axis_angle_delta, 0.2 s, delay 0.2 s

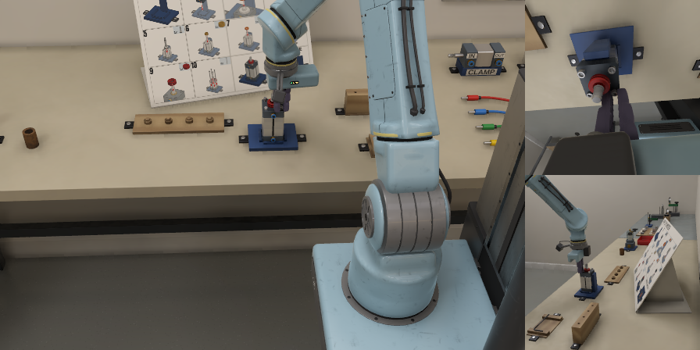R 224 -431 109, 0 0 -100, -99 -11 0, 7. Camera 323 706 901, -4 -75 -66, -100 5 1

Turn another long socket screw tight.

position: -0.1 0.1 0.0; rotation: 0.00 0.00 1.00 19.8; gripper: 2.2
